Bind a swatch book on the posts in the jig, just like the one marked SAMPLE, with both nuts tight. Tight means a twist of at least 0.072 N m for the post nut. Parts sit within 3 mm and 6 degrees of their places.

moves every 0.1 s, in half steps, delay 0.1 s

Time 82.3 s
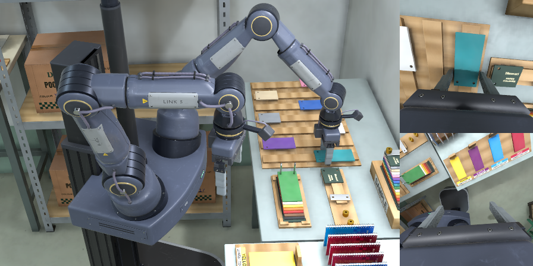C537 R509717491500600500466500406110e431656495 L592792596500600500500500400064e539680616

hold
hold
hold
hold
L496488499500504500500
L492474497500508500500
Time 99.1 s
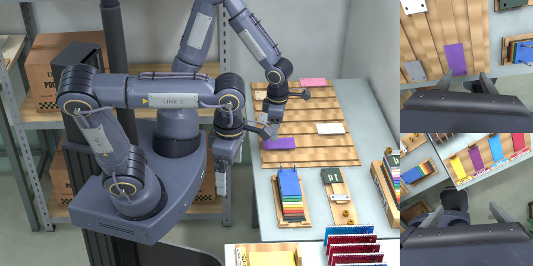C537 R509717491500600500466500406110e431656495 L552776609500600500481500402064e507659634

L492540531502472500500
L495536515502486498500
L499526506500496498500
L498516502
L498508500
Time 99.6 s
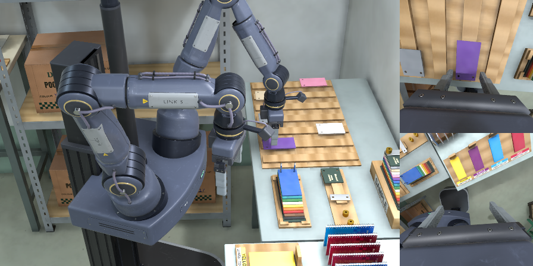C537 R509717491500600500466500406110e431656495 L551786615500600500500500400064e513661633

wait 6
L498500500
hold
hold
hold
L500504500
L500510500
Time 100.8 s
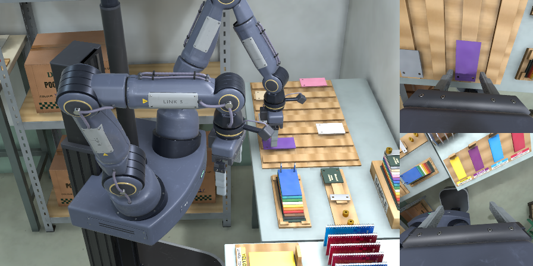C537 R509717491500600500466500406110e431656495 L551787615500600500499500400064e514662632

L500518500
L500524502
L500520502
L500510502
L498502500
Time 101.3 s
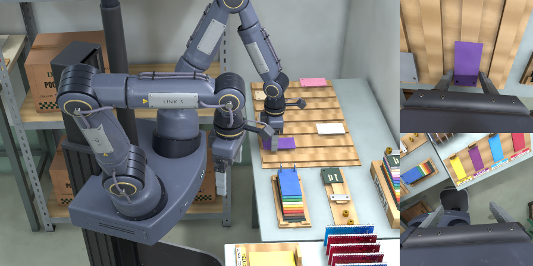C537 R509717491500600500466500406110e431656495 L552792615500600500499500400064e518664630

hold
hold
L500498502500498500483
hold
L498500500
hold
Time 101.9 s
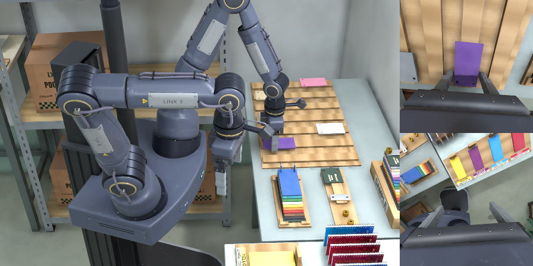C537 R509717491500600500466500406110e431656495 L552792615500600500500500400064e519664630

hold
hold
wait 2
L498488498500504500500
L499474492500510500500
L503448474500524500500
